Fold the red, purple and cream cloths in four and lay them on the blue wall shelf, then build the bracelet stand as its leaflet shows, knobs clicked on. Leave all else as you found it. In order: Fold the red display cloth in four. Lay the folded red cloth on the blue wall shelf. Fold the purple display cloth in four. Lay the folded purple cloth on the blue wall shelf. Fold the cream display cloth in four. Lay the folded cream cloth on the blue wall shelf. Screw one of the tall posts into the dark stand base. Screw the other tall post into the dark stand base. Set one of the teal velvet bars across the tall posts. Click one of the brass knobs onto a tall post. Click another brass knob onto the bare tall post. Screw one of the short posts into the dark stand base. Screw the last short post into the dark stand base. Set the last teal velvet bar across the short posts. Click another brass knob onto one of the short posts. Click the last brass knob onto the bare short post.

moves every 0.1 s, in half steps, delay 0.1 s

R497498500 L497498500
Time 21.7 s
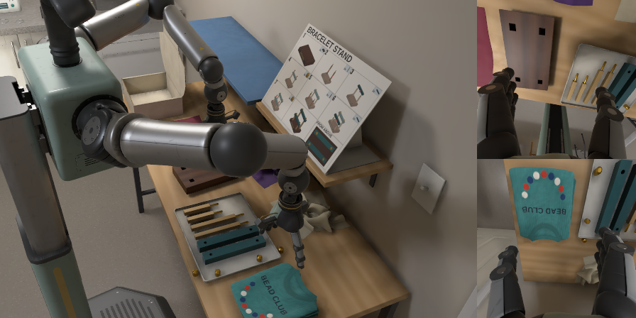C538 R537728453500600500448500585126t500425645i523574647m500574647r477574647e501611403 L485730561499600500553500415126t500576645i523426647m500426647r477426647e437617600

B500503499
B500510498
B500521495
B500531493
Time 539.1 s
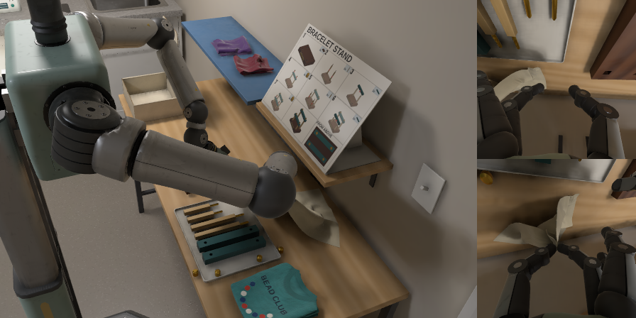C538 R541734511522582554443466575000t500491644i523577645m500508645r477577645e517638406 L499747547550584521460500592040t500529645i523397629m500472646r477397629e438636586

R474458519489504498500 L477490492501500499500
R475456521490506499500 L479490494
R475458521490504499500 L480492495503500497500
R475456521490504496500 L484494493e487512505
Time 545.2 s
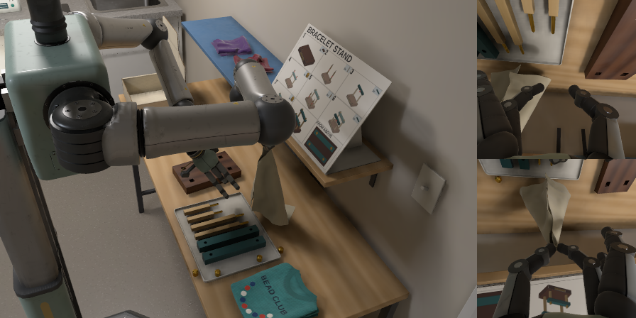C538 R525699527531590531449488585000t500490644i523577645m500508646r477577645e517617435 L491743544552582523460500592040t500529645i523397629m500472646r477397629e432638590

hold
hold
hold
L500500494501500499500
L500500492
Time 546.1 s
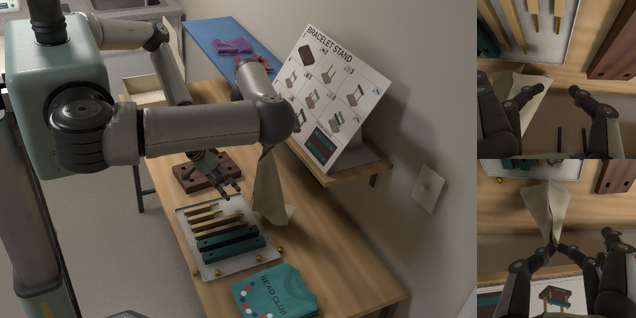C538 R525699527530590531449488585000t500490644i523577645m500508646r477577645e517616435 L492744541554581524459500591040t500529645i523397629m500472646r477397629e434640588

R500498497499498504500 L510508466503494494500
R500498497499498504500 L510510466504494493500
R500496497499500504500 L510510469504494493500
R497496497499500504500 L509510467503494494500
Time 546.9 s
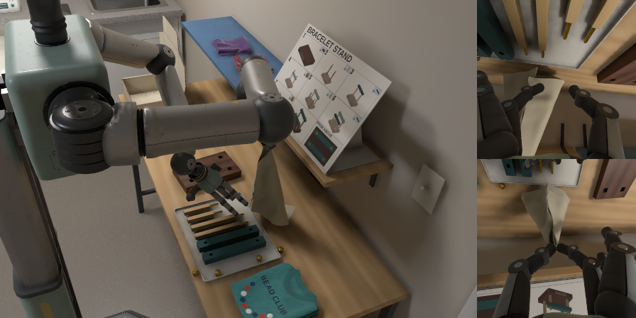C538 R525699527524593528449488585000t500490644i523577645m500508646r477577645e517616436 L497749529558575533451500587040t500529645i523397629m500472646r477397629e439654576

R498498496499500504500e499494504 L518510475504496496500
R497498497499500504500 L521510478503496494500e523512464
R499498499499500504500 L525510479503494494500
R499498499499498504500 L528510482503494494500
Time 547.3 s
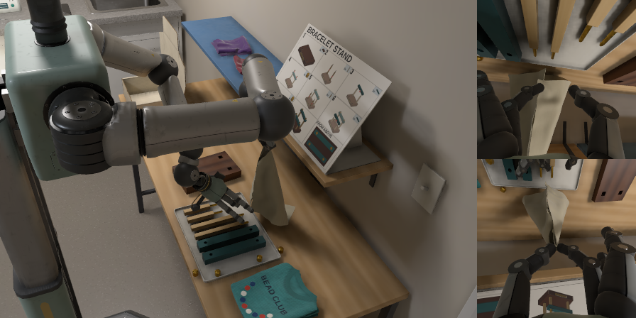C538 R525699527521594527449487585000t500490644i523577645m500508646r477577645e517615436 L502752524560571537448500585040t500529645i523397629m500472646r477397629e443659568

L522510485501496496500
R499496499499500501500 L517508488503498497500
L510504493
R497498500499500501500 L506502497501500499500
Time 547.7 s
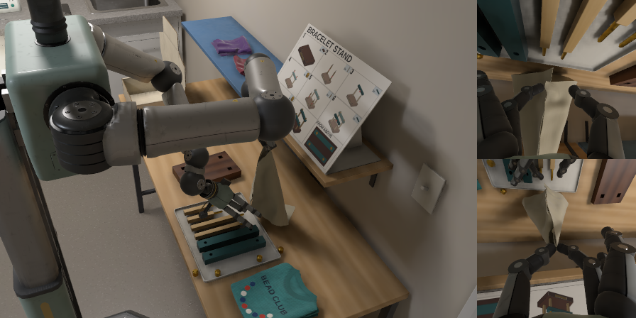C538 R525699527518595526448486585000t500490644i523577645m500508646r477577645e517615437 L507754521561569540445500584040t500529645i523397629m500472646r477397629e445662562

L503500497
hold
hold
hold
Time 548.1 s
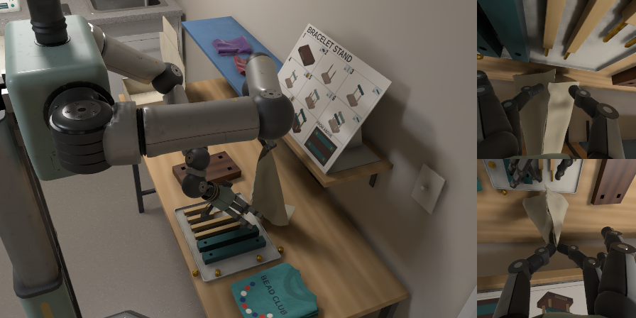C538 R525699527517595526448487585000t500490644i523577645m500508646r477577645e517615437 L508755520561568540445500584040t500529645i523397629m500472646r477397629e446662561

hold
L500498500
L503498503
L509498503
L511498502
L513498504
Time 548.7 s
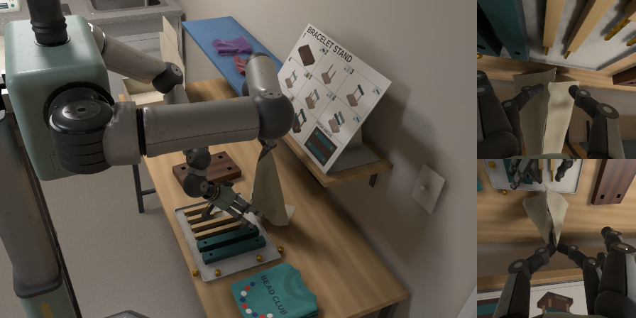C538 R525699527517595526448487585000t500490644i523577645m500508646r477577645e517615437 L509755521561568540445500584040t500529645i523397629m500472646r477397629e447661561

L514500505
L514500505
L513498507
L510498504
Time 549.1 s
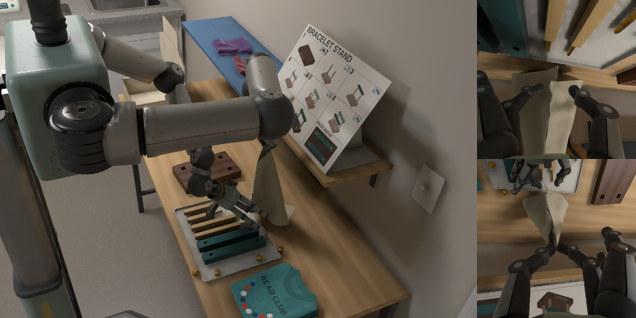C538 R525699527517595526448487585000t500490644i523577645m500508646r477577645e517615437 L513755522561568540445500584040t500529645i523397629m500472646r477397629e448661560

L506498503
L500498508
L496498516
L493498519
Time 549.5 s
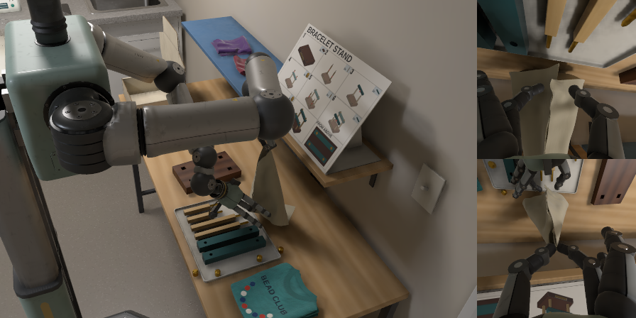C538 R525699527517595526448487585000t500490644i523577645m500508646r477577645e517615437 L515755523561568540445500584040t500529645i523397629m500472646r477397629e448660560

L492498517
L491498516
L492498514
L492498514
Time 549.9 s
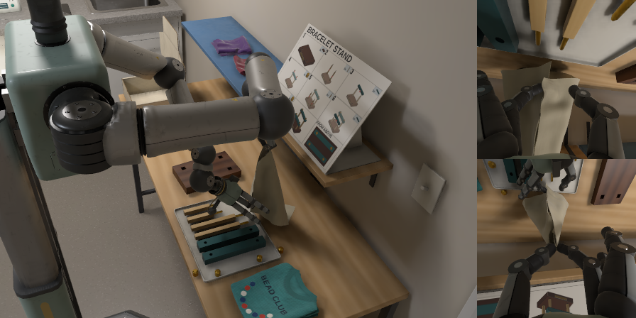C538 R525699527517595526448487585000t500490644i523577645m500508646r477577645e517615437 L513755527561568540445500584040t500529645i523397629m500472646r477397629e447658563

L492500514
L492500514
L490498513
L490498513
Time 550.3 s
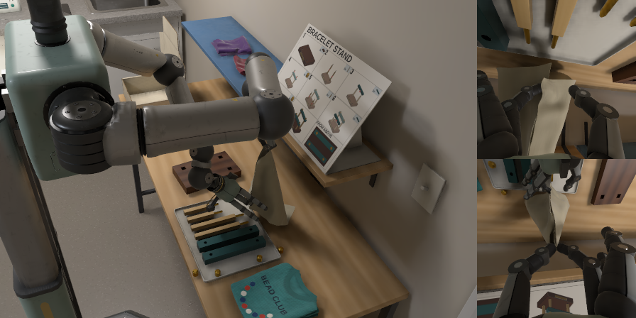C538 R525699527517595526448487585000t500490644i523577645m500508646r477577645e517615437 L512755531561568540445500584040t500529645i523397629m500472646r477397629e447656566

L493498510
L495498506
hold
L497498500
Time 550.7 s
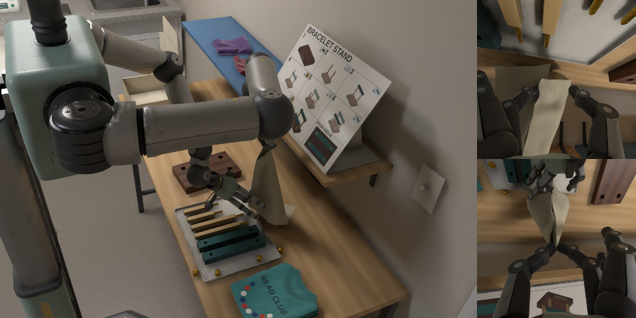C538 R525699527517595526448487585000t500490644i523577645m500508646r477577645e517615437 L511755533561568540445500584040t500529645i523397629m500472646r477397629e446655567

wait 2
L499498499
hold
Lt500497500m500503500
L500498497t500496500m500504500
L500498494t500496500m500504500
Lt500496500m500504500
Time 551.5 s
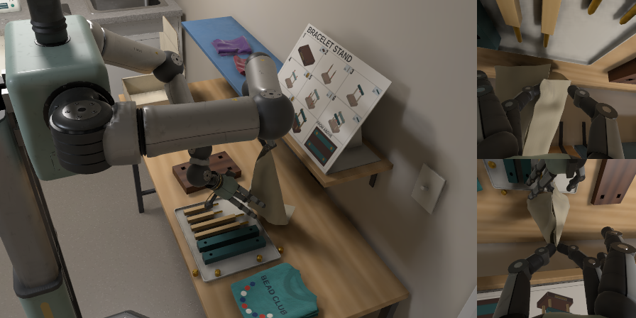C538 R525699527517595526448487585000t500490644i523577645m500508646r477577645e517615437 L511755533561568540445500584034t500527645i523397629m500475646r477397629e446655568

L498498496t500496500m500504500
L498498496t500496500m500504500
L498498496t500496500m500504500
L500498497t500496500m500504500
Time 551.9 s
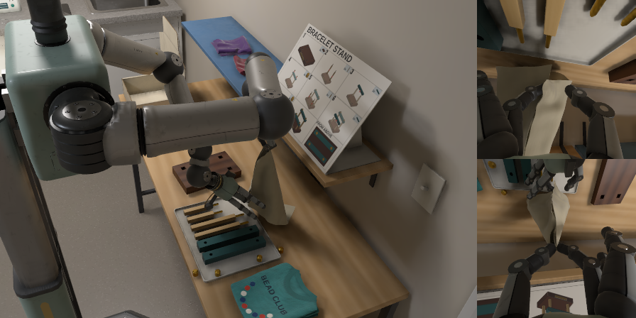C538 R525699527517595526448487585000t500490644i523577645m500508646r477577645e517615437 L511755532561568540445500584026t500523645i523397629m500479646r477397629e446656567

L501498496t500496500m500504500
L500498494t500496500m500504500
L498498496t500496500m500504500
L498498496t500496500m500504500
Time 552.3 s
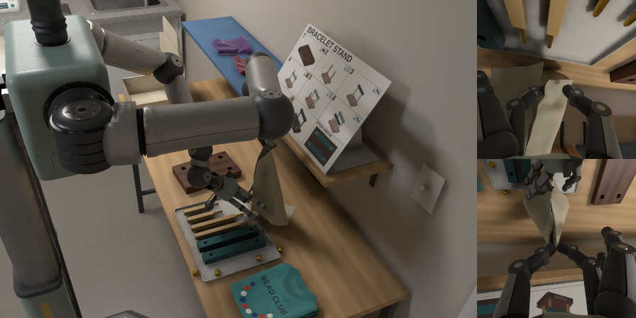C538 R525699527517595526448487585000t500490644i523577645m500508646r477577645e517615437 L511755532561568540445500584017t500518644i523397629m500484646r477397629e446656567

Lt500496500m500504500
Lt500496500m500504500
Lt500496500m500504500
Lt500496500m500504500
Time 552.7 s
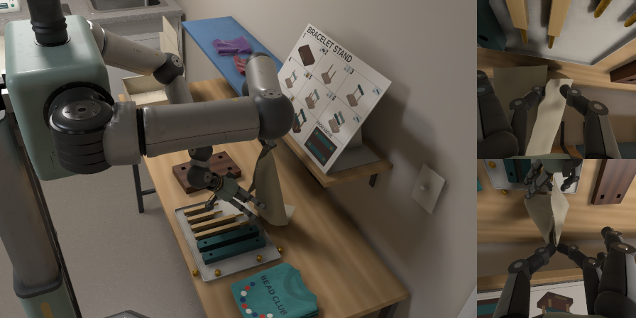C538 R525699527517595526448487585000t500490644i523577645m500508646r477577645e517615437 L511755531561568540445500584008t500514644i523397629m500488646r477397629e446656566

Lt500496500m500504500
Lt500496500m500504500
Lt500496500m500504500
Lt500496500m500505500
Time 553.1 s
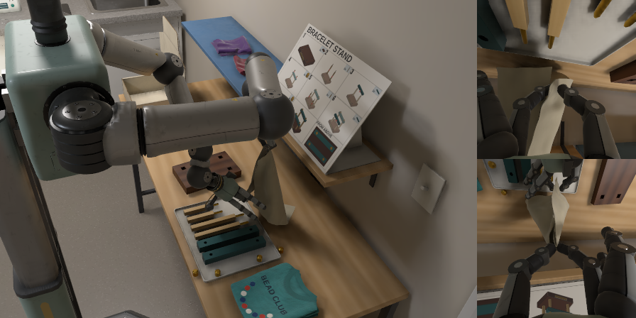C538 R525699527517595526448487585000t500490644i523577645m500508646r477577645e517615437 L511755531561568540445500584001t500510645i523397629m500492647r477397629e446656566

Lt500495500m500506500
Lt500494499m500507499
Lt500495498m500508497
Lt500488494i500503502m500518491r500503502
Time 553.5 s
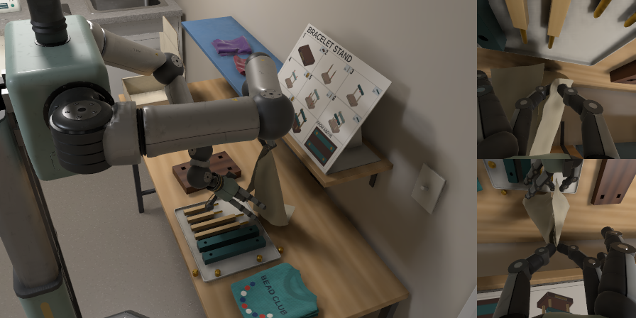C538 R525699527517595526448487585000t500490644i523577645m500508646r477577645e517615437 L511755531561568540445500584000t500510646i523397629m500492649r477397629e446656566

Lt500482491i500506505m500526485r500506505
Lt500480490i500506505m500528484r500506505
Li500506505r500506505
Li500506505r500506505
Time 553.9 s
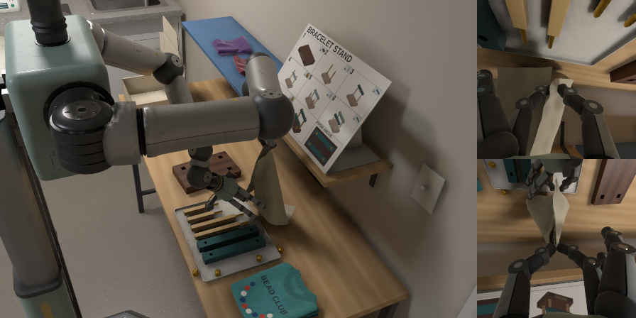C538 R525699527517595526448487585000t500490644i523577645m500508646r477577645e517615437 L511755531561568540445500584000t500510646i523403634m500493648r477403634e446656566

Li500507505r500507505
Li500507505r500507505
hold
Li500504503r500504503
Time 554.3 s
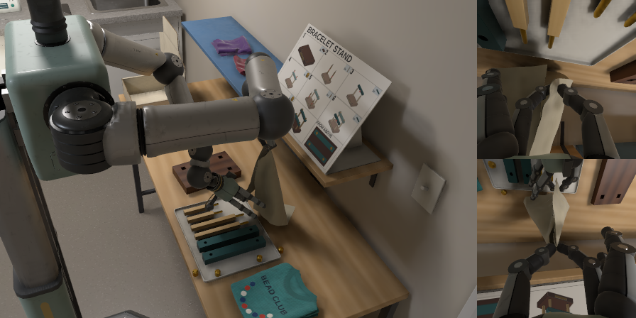C538 R525699527517595526448487585000t500490644i523577645m500508646r477577645e517615437 L511755531561568540445500584000t500510646i523410640m500493648r477410640e446656566

Li500502501r500502501
Li500501500r500501500
Li500499499r500499499
hold
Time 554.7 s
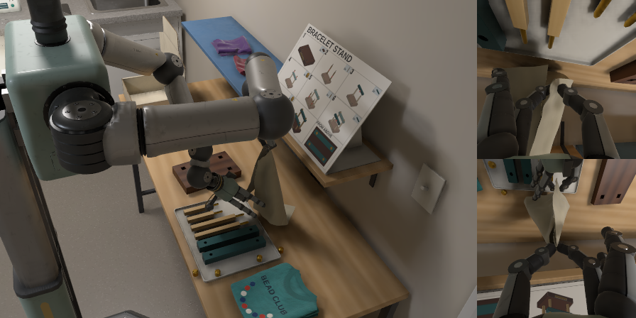C538 R525699527517595526448487585000t500490644i523577645m500508646r477577645e517615437 L511755531561568540445500584000t500510646i523416643m500493648r477416643e446656566

hold
hold
hold
L497496503
R497496497 L496494507499502501500
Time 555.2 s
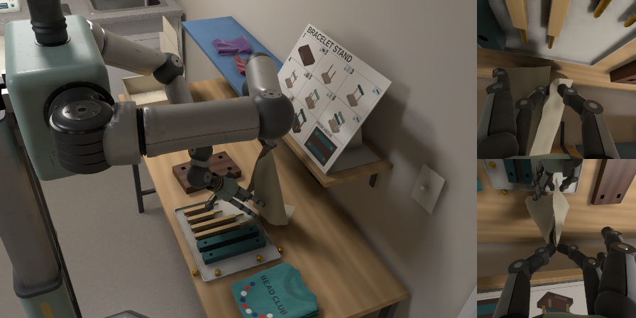C538 R525699527517595526448487585000t500490644i523577645m500508646r477577645e517615437 L511755531561568540445500584000t500510646i523416643m500493648r477416643e446656566

R496496496500502500500 L492490514499506504500e503476517
R494494495 L488484522497508506500e501466525
R493494493497502500500 L485476530497512509500
R493492493 L483472536496514510500
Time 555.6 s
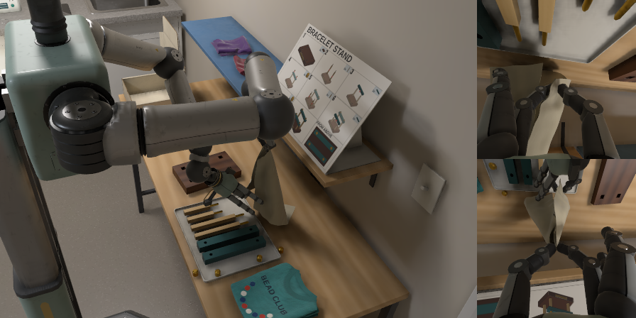C538 R525699527517595526449487585000t500490644i523577645m500508646r477577645e517615437 L510753534561570537448499586000t500510646i523416643m500493648r477416643e446652570

R493492493497502500500 L481468537495516511500
R491492492e499484507 L481468535496516513500
R491490492497504503500e497476506 L483466533499514513500
R493488490e497480506 L483466533500514514500e473460540
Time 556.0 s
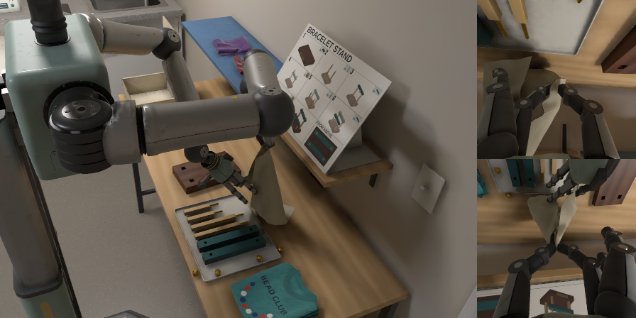C538 R523697525518596523450488586000t500490644i523577645m500508646r477577645e517613438 L506747542558576528459498591000t500510646i523416643m500493648r477416643e443640580

R493490490497502500500e497486506 L484464532502514516500e463474542
R493490490497502500500 L485462530505514515500e470476532
R494486492496502502500 L487458529506514517500
R494488489496502502500e496480507 L487458526506514517500
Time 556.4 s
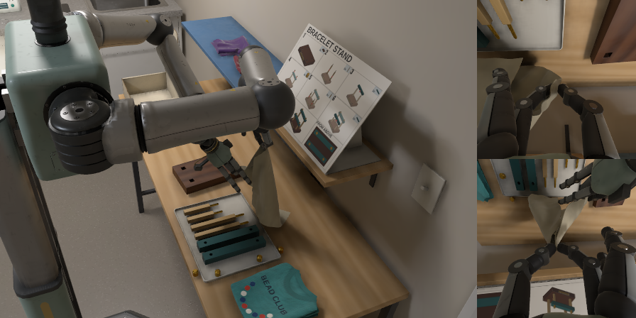C538 R522695524517596521452489587000t500490644i523577645m500508646r477577645e516609438 L502740549552582523469493595000t500510646i523416643m500493648r477416643e436632589

R494486489496502502500e496476507 L487458523506512517500
R493486487e497478503 L487456523508514518500
R493488487497502500500e496478504 L488454522508514518500
R494488486496502502500e496480504 L488456516506514517500
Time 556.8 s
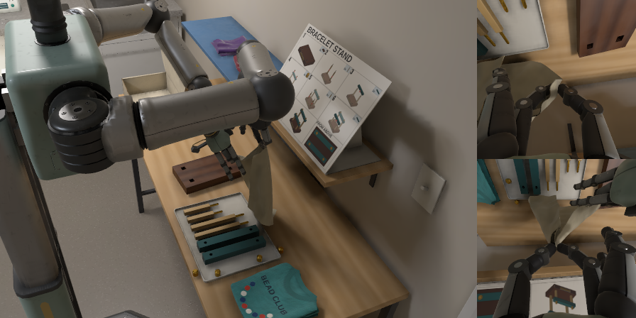C538 R521693523516597518453491588000t500490644i523577645m500508646r477577645e516604439 L499731555544587522481486597000t500510646i523416643m500493648r477416643e434623592

R493488487496502502500e496480504 L489454514506512514500
R493488487e497480500 L490452513506512514500
R491492486499502501500e496480502 L488452510505512515500
R492490485499502501500e497480497 L488450510505512515500
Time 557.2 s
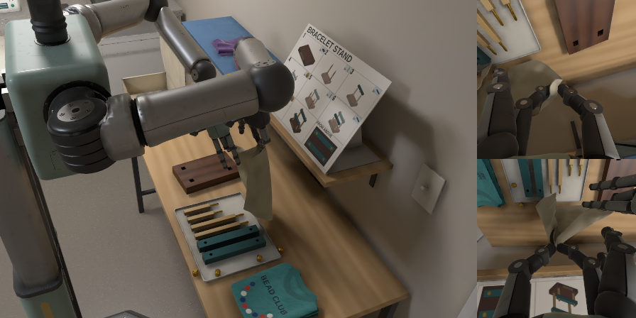C538 R520691520516598515454493589000t500490644i523577645m500508646r477577645e515599439 L497721559536591521492480598000t500510646i523416643m500493648r477416643e433615593

R491490483496502502500e496482502 L487450507503512514500
R491490483e497482497 L487450505503514514500
R490492482499502501500e497482497 L487450505505514515500
R488490481499504501500e497480494 L489450500503512514500
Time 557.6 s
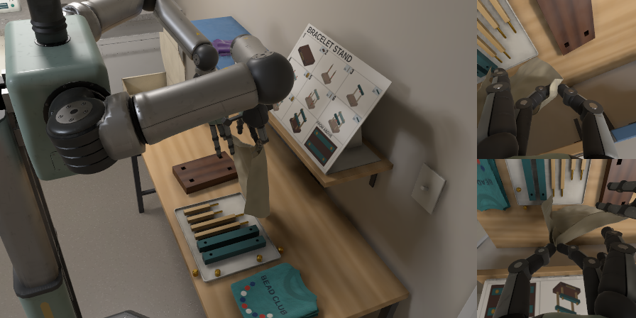C538 R518689518515598513455495589000t500490644i523577645m500508646r477577645e514595439 L494711561528594520504478597000t500510646i523416643m500493648r477416643e432607594

R487490479497504503500e496480499 L489450495502512513500e504458490
R487490476496502502500e496482499 L488450492502512513500
R485490475496502502500e498486493 L488446486500510511500
R481490474496504502500e498488493 L487446482500508511500
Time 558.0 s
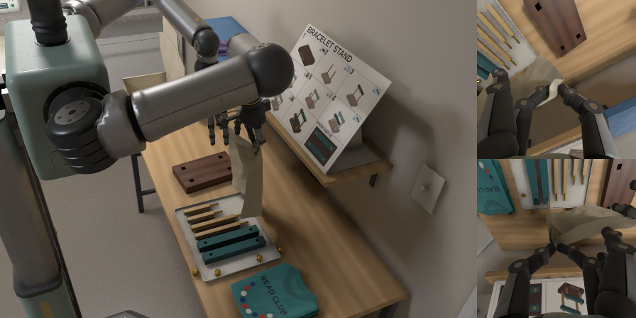C538 R516687514514598511457496590000t500490644i523577645m500508646r477577645e514590437 L492700561521596519516477596000t500510646i523416643m500493648r477416643e431598593

R479490472494504500500e496482496 L485450478499510510500
R479492470e493472496 L484454474499510510500e507460484
R478494468496502502500e495478490 L484468474499508510500e512456478
R476496464496502504500e501492487 L484478471499506510500e515460475
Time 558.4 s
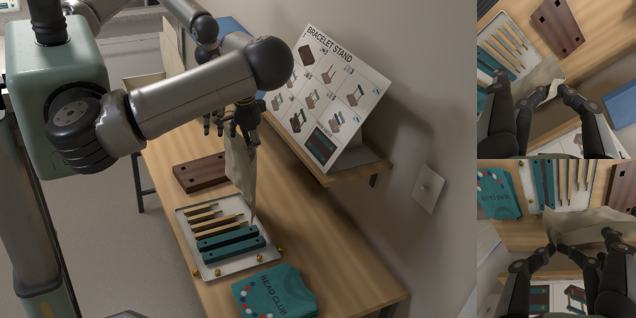C538 R512686508514599508459499591000t500490644i523577645m500508646r477577645e513585435 L489690557515597517524480595000t500510646i523416643m500493648r477416643e431590591

R478498462496502504500 L482486469497504509500e514474480
R479500461496500507500 L482492467499502507500
R476500461496500507500 L481494465496502507500
R476500461496500507500 L479494464496502507500
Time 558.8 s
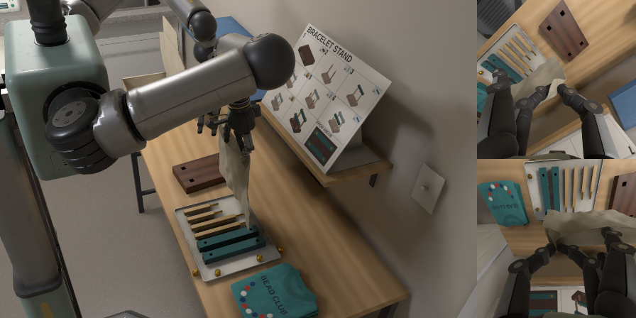C538 R507685501510599504460500592000t500490644i523577645m500508646r477577645e513584431 L485687550509598516529482594000t500510646i523416643m500493648r477416643e434584587

R475498460496500507500 L476496461497500509500e519486480
R475498457497500509500 L475496457499500507500e522474471
R475500454499500507500 L475496454497500506500e519478474
R474500451497500506500 L476496453496500507500
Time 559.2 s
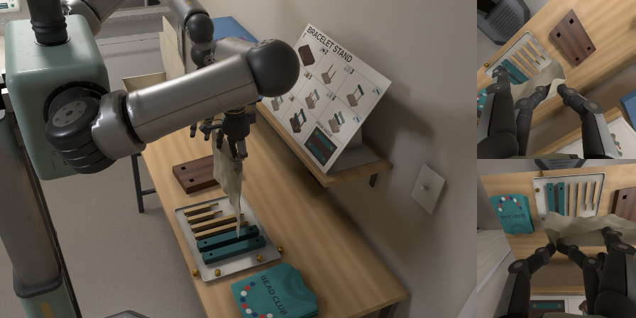C538 R502685492505600502460500592000t500490644i523577645m500508646r477577645e515584425 L480686542504599513530486594000t500510646i523416643m500493648r477416643e437581583

R472500451496500507500 L474496451496502507500
R473500453496500507500 L473498453496502507500
R476500458497500506500 L476498458497500506500
R481498465497500506500 L479498464497500506500
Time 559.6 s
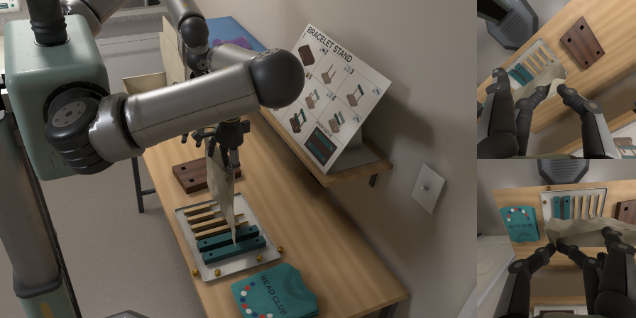C538 R496686482500600500460500592000t500490644i523577645m500508646r477577645e516585417 L475685532499599511532490594000t500510646i523416643m500493648r477416643e441579579

R487498476 L485498475
R491498486 L490500485
L494500495
R496500499
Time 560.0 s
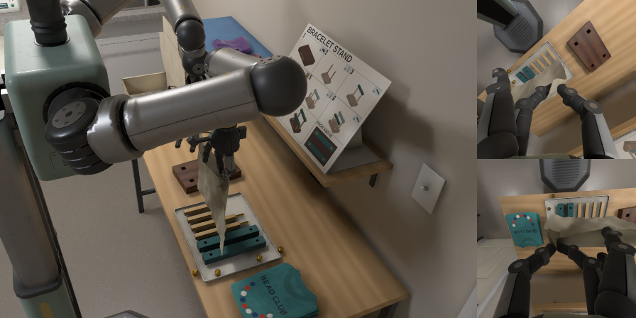C538 R494685477497600499460500592000t500490644i523577645m500508646r477577645e516585413 L472685526496599510532492594000t500510646i523416643m500493648r477416643e444579576

hold
L499498499
hold
hold
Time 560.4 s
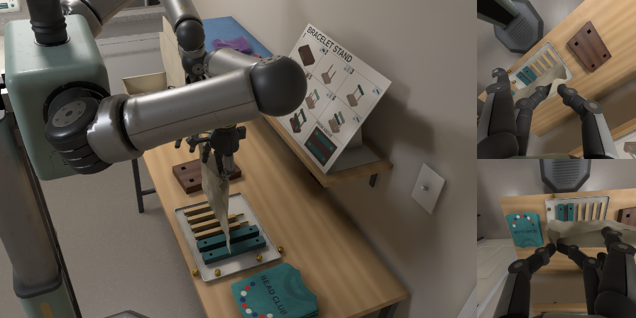C538 R493686477497600499460500592000t500490644i523577645m500508646r477577645e516585413 L472685526496599510532492594000t500510646i523416643m500493648r477416643e444579576

hold
R497498500
hold
hold
